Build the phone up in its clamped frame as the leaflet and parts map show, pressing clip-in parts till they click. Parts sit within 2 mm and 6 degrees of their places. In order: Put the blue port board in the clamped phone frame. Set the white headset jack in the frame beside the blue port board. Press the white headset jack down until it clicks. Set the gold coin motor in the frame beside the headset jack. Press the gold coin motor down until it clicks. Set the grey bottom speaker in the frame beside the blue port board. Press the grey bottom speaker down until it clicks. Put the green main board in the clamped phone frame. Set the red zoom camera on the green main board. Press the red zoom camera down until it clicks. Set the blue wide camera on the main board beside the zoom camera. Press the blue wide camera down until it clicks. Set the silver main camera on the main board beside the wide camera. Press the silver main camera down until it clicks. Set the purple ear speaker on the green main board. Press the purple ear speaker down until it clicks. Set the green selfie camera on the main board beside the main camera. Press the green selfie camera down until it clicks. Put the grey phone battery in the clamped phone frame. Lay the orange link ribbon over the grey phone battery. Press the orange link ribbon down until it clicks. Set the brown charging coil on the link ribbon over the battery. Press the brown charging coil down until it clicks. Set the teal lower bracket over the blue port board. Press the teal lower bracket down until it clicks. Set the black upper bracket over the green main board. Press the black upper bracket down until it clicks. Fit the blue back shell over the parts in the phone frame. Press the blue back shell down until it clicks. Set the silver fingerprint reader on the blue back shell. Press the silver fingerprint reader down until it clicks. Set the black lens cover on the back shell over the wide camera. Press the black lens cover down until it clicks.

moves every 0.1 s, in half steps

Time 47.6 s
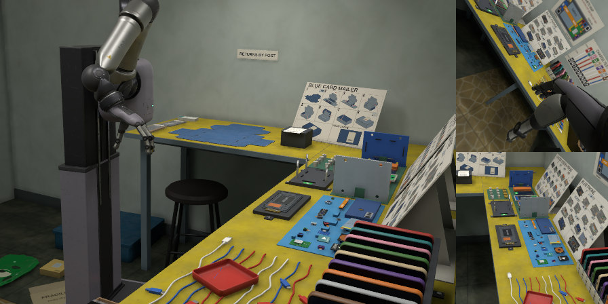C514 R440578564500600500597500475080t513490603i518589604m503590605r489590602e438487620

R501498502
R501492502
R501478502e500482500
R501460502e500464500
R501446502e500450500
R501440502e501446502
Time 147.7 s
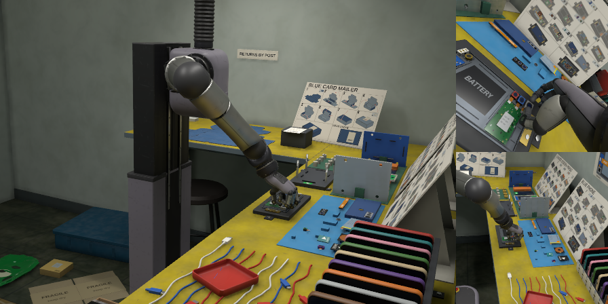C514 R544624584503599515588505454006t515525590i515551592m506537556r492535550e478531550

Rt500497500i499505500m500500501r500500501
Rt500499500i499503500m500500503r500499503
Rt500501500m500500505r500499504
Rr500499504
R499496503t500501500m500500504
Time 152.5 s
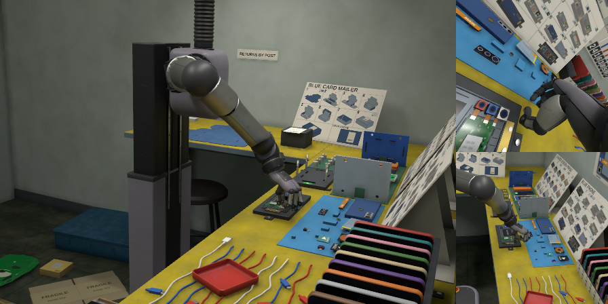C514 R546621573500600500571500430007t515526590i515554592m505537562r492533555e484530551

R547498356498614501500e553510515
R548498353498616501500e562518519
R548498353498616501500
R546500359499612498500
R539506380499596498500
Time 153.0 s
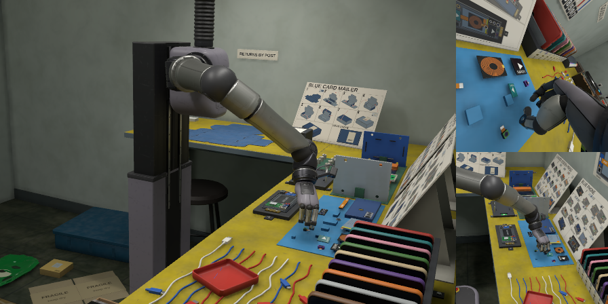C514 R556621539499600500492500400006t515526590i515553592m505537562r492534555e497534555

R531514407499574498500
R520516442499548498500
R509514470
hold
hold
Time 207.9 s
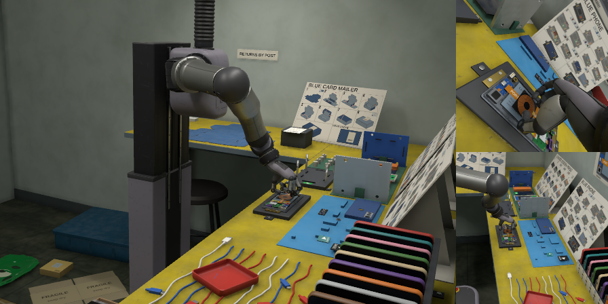C514 R547622605500600500590500456016t514519591i514560591m505537563r491534556e503534559

Rr501500500
hold
R499502503
hold
R501504502
R500504500
R501508502
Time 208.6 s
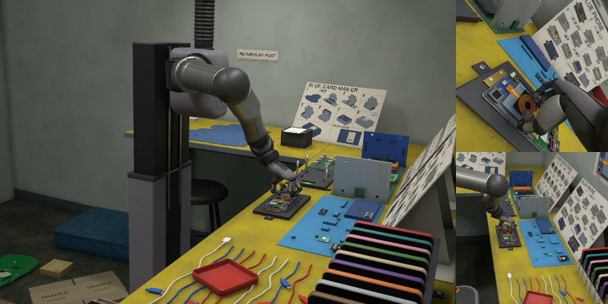C514 R547623605500600500590500456016t514519591i514560591m505537563r492534556e503534559

R501510502
R499514503
R499518503
R498524501i500500501
R500528500
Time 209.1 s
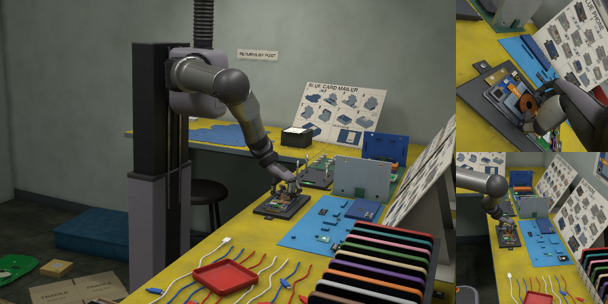C514 R547624605501600500590499456016t513519590i514560590m505537563r492534556e503535559

R501528502t501501500i500499501m500500499
R501528502t501504500i500497500m500500497r500500498
hold
Rm500500497r500500497
R500526500m500500497
hold
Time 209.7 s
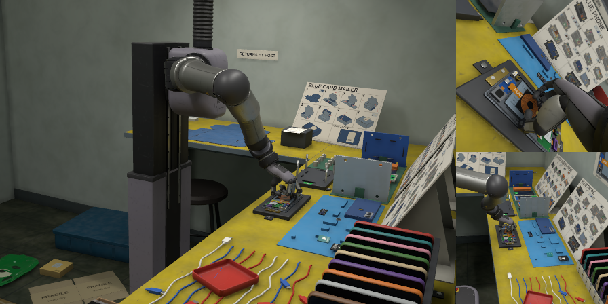C514 R547624605501600500590499455014t513521587i514560588m505537559r492534553e504536559

Ri500498502m500500497r500500498
R500524500r500500498
R502516499t501499503i500499503m501500500r500500499
R500506500t500495503i499503503m500500504r500500502e494508497
R501492497t500492503i499505503m500500505r500500504e489496492
R501478493501500502500i499507503m500500505r500500504
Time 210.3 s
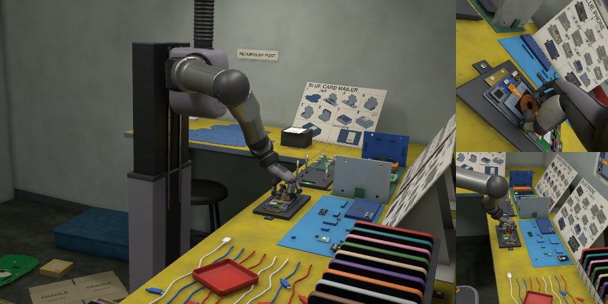C514 R547624605500600500590500456015t513520589i514559589m505536560r492533553e503536559

R508476471504500498500t500492503i499507503
R513480443507500496500t500497501
R524490404512500494500t500499500i500501500
R533496372516500492500i500499499
R539498351520502490500
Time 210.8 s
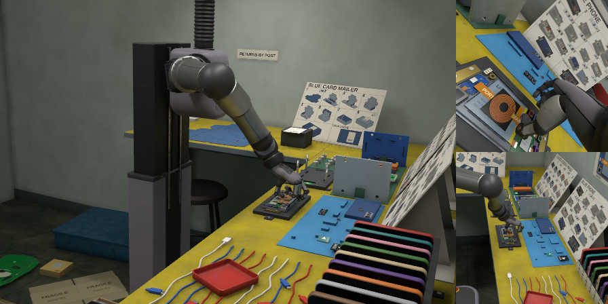C514 R551621592503600506590500455025t513513591i513565592m506536563r492534555e491531553

R539498342521502489500t500501500e414490477
R542498338521502489500e438488485
R541498336521502489500e465488493
R541498336520502487500
R540500344520502487500
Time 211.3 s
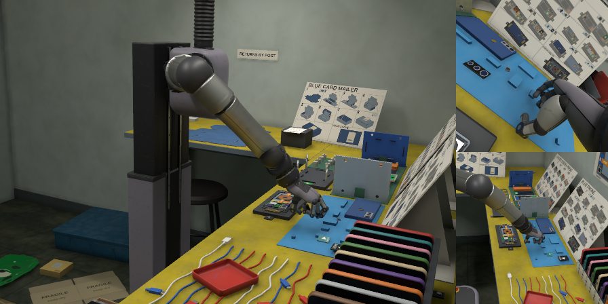C514 R559622560510597521589501454024t513514591i513565591m506537563r492534555e480528551

R535504364517500489500
R529510392513500491500
R520514431
R511514465
hold
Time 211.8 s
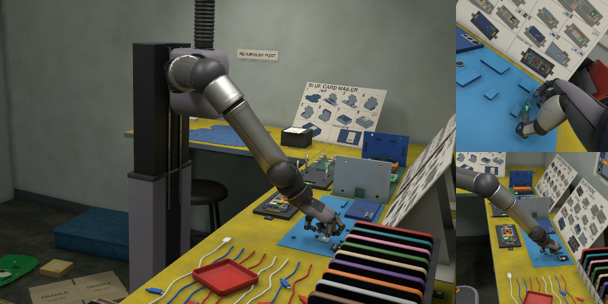C514 R564624539515594530589500454024t513514591i513565591m506537563r492534555e488529553

R501504497
hold
hold
hold
R500502504502500499500
R501508506504498500500
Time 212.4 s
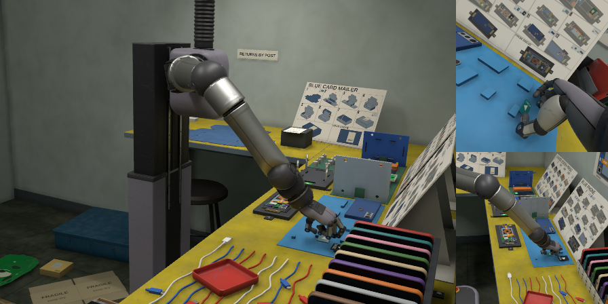C514 R565625538516594530589500454024t513514591i513565591m506537563r492534555e489530553

R501512506
R501514506
R500512504
R499508503
hold
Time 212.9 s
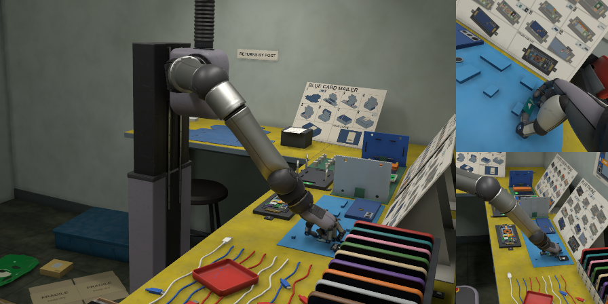C514 R565628539515594532589501455024t513514591i513565591m506537563r492534555e490533553

hold
R499500503
Rt500503500i500496500
Rt500504500i500495500
hold
Ri501495500
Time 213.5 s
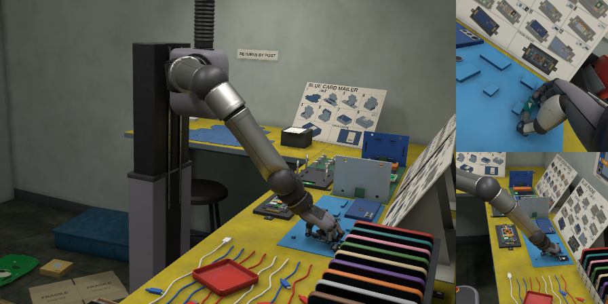C514 R565628539515594531589501455018t513517591i514560591m506537563r492534555e490533553

Rt501502500i501495500
hold
Ri499500500
Rt500501499i500498499m500500499
Rt499503499i500497499m500500497r500500498
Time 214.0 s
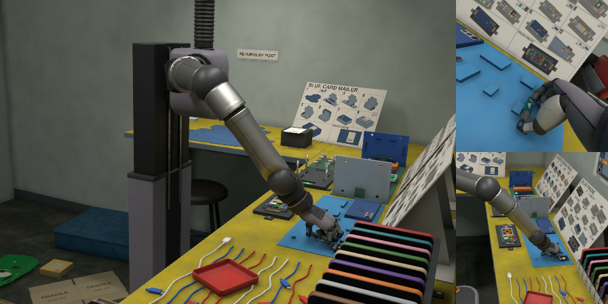C514 R565628539515594531589501455016t514518591i514558591m506537563r492534555e490533553

hold
Rt500504499i501495499m500500497r500500497
Rm500500497
Rr500500498
Rm500500497r500500498
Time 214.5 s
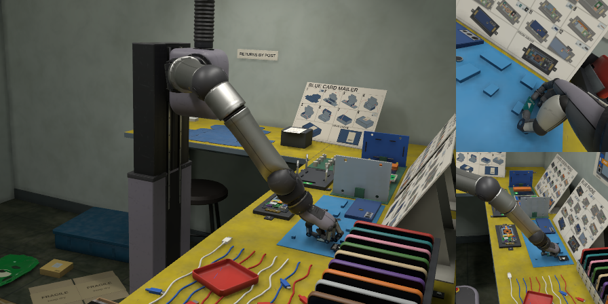C514 R564628539515594531589501455015t514519591i514557592m506537557r492534551e489533553

hold
R501496502m500500497r500500498
R501486502
R501474506500504500500
R499460512498510501500m500501499r499501499
R495462530498528501500
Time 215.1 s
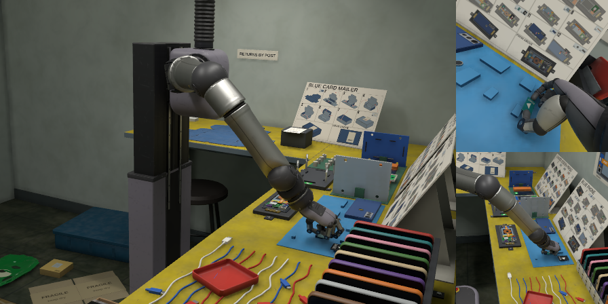C514 R565625540516594531588501453015t514520591i515557592m506537554r492534549e489530553

R489474553496554505500
R485484575493580508500
R483488592491598509500r500501499
R482488600489610510500
R482490604489616510500
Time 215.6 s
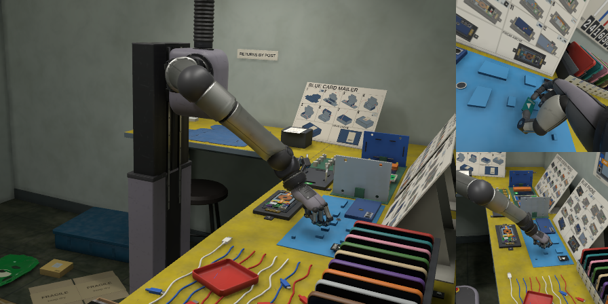C514 R563622554523596517552503415015t514520591i515558592m506538554r491535548e482534551

R483492606493618513500
R484496608496620513500
R482498609498620514500e626544568
R483498610499618516500
R481498611502618517500
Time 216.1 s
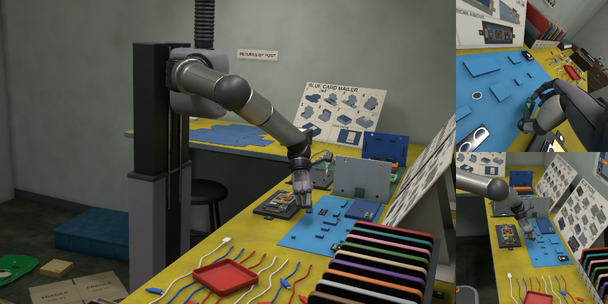C514 R560621574521598496472502404015t514520591i515558592m506538554r491535548e506540561

R483498610507618517500e585536575
R483498610509618513500e577516575
R485498609510618511500e565502568
R486496607511618508500e546506553
R485496605513618507500
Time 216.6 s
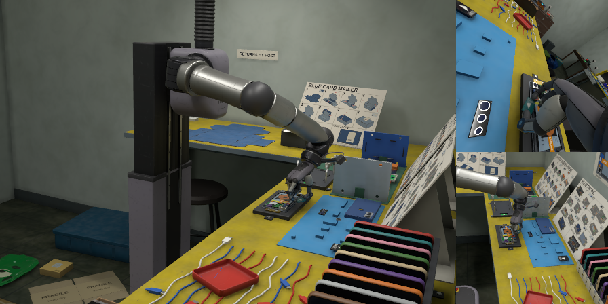C514 R556621595506599491410501456015t514520591i515558592m506538554r491535548e521544575

R484498603513618504500
R485500600515616503500
R485500589513604502500
R490504571510582502500
R492506549506556499500
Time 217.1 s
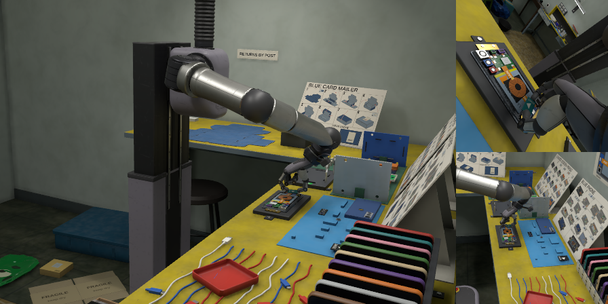C514 R553621614500600499405500530015t514520591i515558592m506538554r491535548e520550576

R496506527504532498500
hold
hold
hold
hold
hold
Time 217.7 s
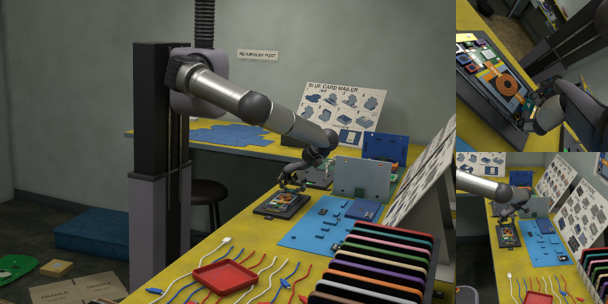C514 R553622618500600500410500543015t514520591i515558592m506538554r491535548e518551574

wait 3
R498500501
hold
hold
R496500502487504509500
R496502502475508517500
R499502503474510516500
R499502503481506512500
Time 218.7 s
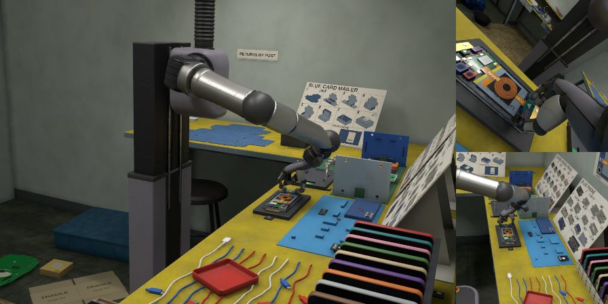C514 R552623617493599490411498546015t514520591i515558592m506538554r491535548e521551577

R499502503
R498502501496502502500t499502499i500496498
Rt500501500i500498500
Rt500499500i500501500
Rt500497500i500502500
